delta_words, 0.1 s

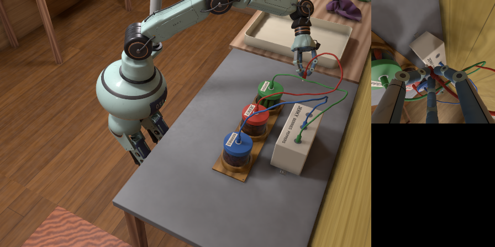R 476 881 1149, 4 68 -73, 5 -73 -68, 12, tips 0 -15 146, 13 3 147, -13 3 147. Base. Camera 1106, 0 71 70, 100 0 0

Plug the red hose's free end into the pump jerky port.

R right 13 down 15 near 31 tipright 1 close 12t500501499i485498493m515498493 B500500500
